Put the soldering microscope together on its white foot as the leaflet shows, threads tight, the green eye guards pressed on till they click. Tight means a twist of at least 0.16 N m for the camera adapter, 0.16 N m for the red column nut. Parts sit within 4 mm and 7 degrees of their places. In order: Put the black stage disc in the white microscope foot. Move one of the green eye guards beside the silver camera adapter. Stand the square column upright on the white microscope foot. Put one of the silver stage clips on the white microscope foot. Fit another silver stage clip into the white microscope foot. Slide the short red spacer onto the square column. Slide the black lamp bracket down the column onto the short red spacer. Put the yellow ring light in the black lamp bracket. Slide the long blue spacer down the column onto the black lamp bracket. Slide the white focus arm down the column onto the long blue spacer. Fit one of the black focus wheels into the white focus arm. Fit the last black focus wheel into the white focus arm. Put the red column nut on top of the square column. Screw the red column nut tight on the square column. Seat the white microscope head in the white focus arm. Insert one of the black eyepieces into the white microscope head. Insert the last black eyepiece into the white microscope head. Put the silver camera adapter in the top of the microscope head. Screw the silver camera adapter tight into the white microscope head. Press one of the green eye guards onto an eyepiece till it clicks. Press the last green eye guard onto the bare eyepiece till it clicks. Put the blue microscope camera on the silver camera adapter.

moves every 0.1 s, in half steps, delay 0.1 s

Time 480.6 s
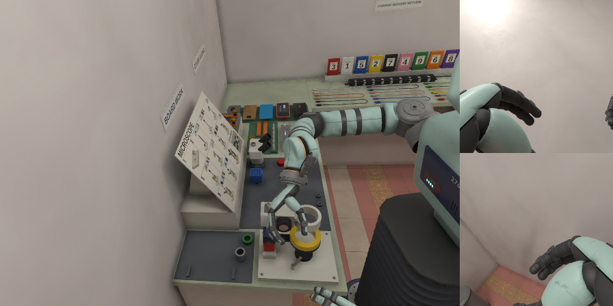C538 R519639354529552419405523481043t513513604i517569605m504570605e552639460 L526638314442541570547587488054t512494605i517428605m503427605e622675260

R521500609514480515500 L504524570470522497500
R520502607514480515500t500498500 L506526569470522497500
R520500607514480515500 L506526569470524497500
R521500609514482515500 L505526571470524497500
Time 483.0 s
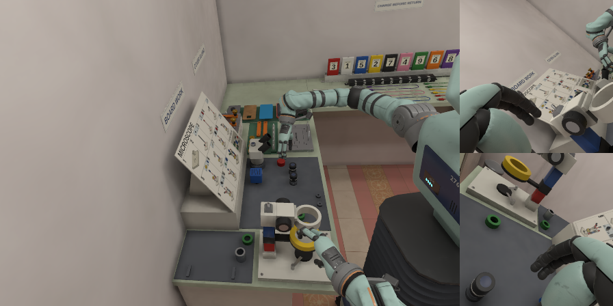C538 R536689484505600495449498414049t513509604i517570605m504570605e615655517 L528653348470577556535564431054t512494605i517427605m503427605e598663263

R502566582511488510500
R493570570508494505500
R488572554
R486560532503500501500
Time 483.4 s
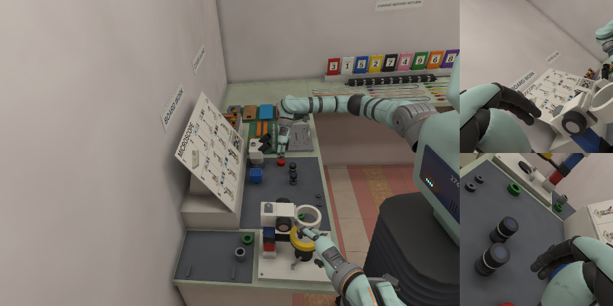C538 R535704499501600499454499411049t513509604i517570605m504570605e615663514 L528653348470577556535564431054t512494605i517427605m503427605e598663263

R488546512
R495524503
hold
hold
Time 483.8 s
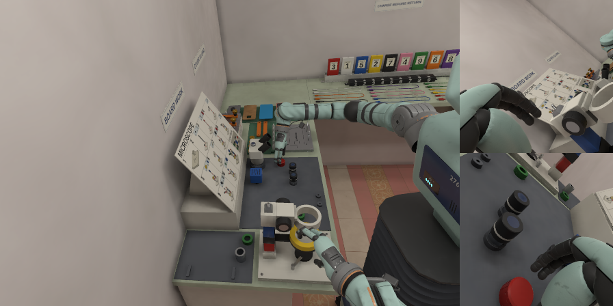C538 R533711501500600500454500411049t513509604i517570605m504570605e612667512 L528653348470577556535564431054t512494605i517427605m503427605e598663263

hold
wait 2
R501496497
R500496496 L502498496
R500498496
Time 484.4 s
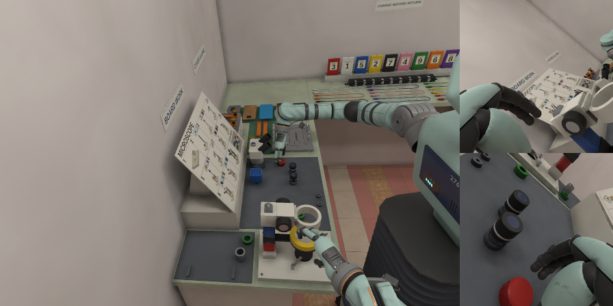C538 R533711501500600500454500411049t513509604i517570605m504570605e612667512 L528653348470577556535564431054t512494605i517427605m503427605e598663263

hold
hold
R503508498t500502500i500498500m500498500
R504518500t500505500i500495500m500495500
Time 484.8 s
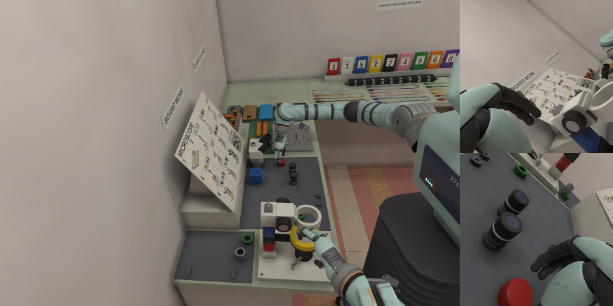C538 R533712501500600500454500411049t513509604i517570605m504570605e612667512 L528653348470577556535564431054t512494605i517427605m503427605e599663263

R504518500501500502500m500495500
R503512498t500505500i500495500m500495500
R503506498t500504500i500495500m500495500
Rt500504500i500495500m500495500
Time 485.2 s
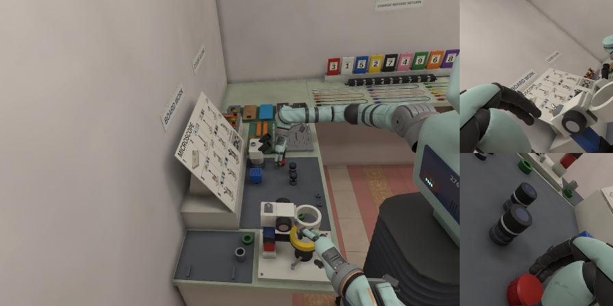C538 R533716501500600500454500411037t513514604i517564605m504564605e613669511 L528653348470577556535564431054t512494605i517427605m503427605e599663263

Rt500504500i500495500m500495500
Rt500504500i500495500m500495500
R502490499t500499500i500495500m500499500
R501466497t500505499i500497499m500498499
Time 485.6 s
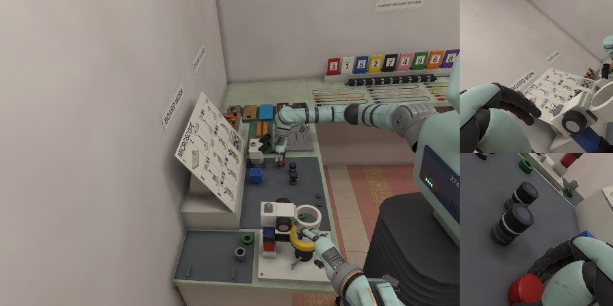C538 R533715501500600500454500411031t513515605i517559606m504560606e613669511 L528653348470577556535564431054t512494605i517427605m503427605e599663263

R500438493500498500500t500512497i500494498m500497498
R498416480500494500500t501519496i500492498m500495498
R496404465500490500500t501517496i500492498
R494398459500486500500i500491498m500494499
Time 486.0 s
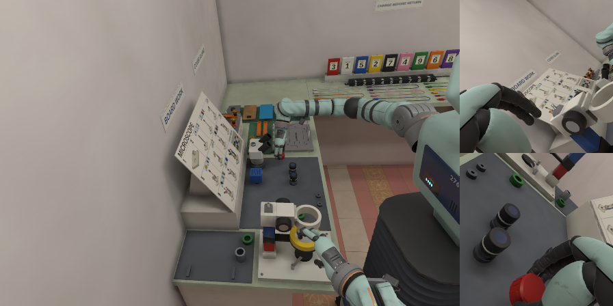C538 R532699497500600501458500409028t513518604i518559605m503560605e611660514 L528653348470577556535564431054t512494605i517427605m503427605e599663263

R493398460498486501500i500490498
R493398460498488501500t501515497m500493498
R494398459500486500500
R495400456500486500500
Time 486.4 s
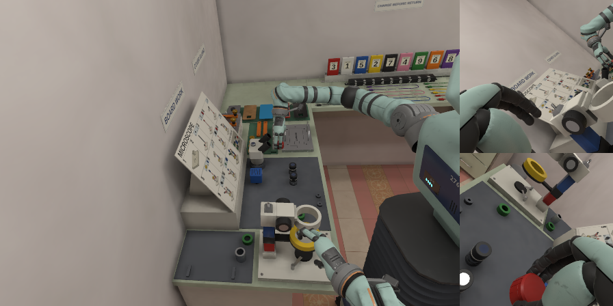C538 R530677488499600501468500405028t513518604i518558605m503559605e606648515 L528653348470577556535564431054t512494605i517427605m503427605e599663263

R493402453498486501500
R492406447498486501500
R489410439500486500500
R488418428500484500500
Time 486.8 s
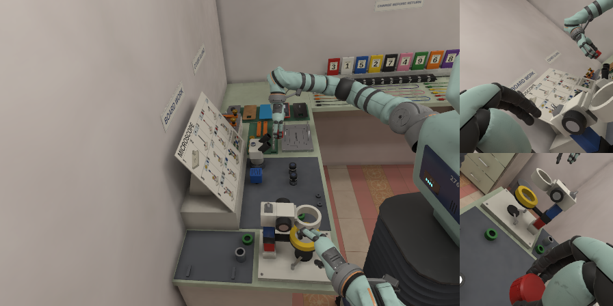C538 R528657476499600501478501402028t513518604i518558605m503559605e597639513 L528653348470577556535564431054t512494605i517427605m503427605e599663263

R485428420498484501500
R483440412498484501500
R481452406498484501500
R481464402499486503500
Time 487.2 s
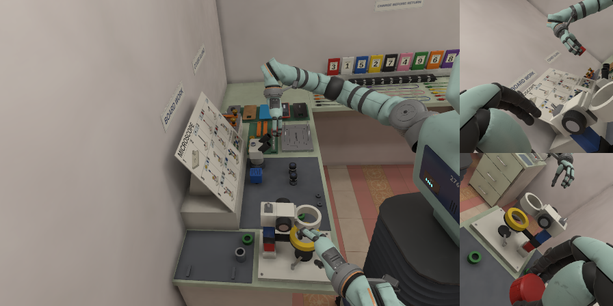C538 R523644458499600501491501400028t513518604i518558605m503559605e582634505 L528654348470577556535564431054t512494605i517427605m503427605e599663263

R481474397499486503500e430504441
R482486396498486501500
R481494395498486501500
R480500396498486501500
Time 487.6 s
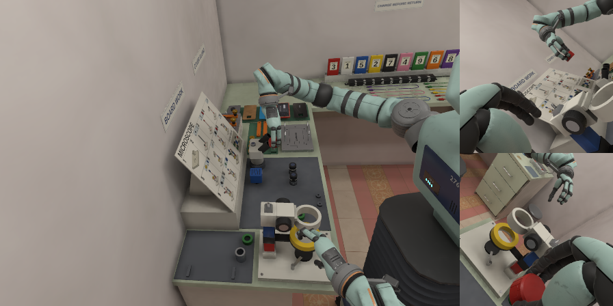C538 R518641435499600501502501400028t513518604i518558605m503559605e568634492 L528654348470577556535564431054t512494605i517427605m503427605e599663263

R481502397498488501500
R481504397499488503500
R481504397499486503500
R480504396498488501500
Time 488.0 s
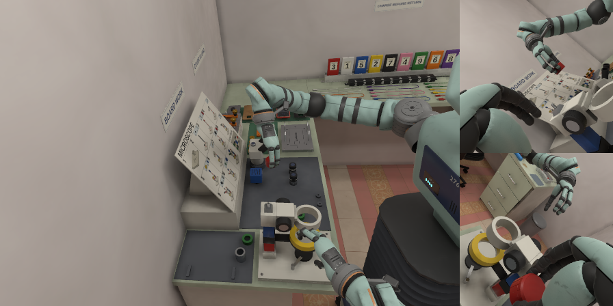C538 R514642412498600501512501401028t513518604i518558605m503559605e557634474 L528654348470577556535564431054t512494605i517427605m503427605e599663263

R481504397498488501500
R481504402499488503500
R484506414499490503500
R489518446498494501500
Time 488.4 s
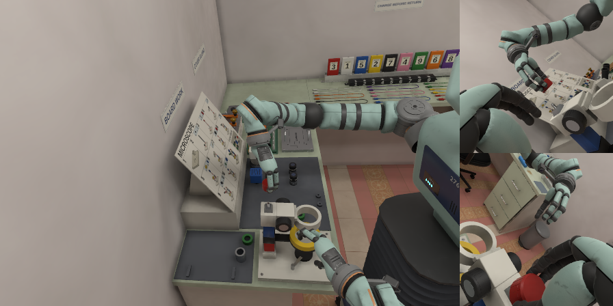C538 R509644390498600501521501402028t513518604i518558605m503559605e551632455 L528654348470577556535564431054t512494605i517427605m503427605e599663263

R494530478
R499522498t502516496i499491497
R502506503498500501500
hold
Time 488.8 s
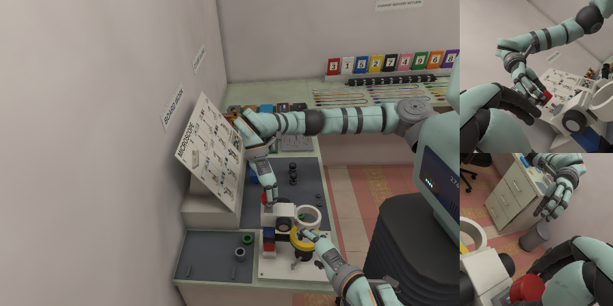C538 R508648387498600500522501402027t513518604i518558605m503559605e551634452 L528654348470577556535564431054t512494605i517427605m503427605e599663263

hold
hold
hold
R503498505
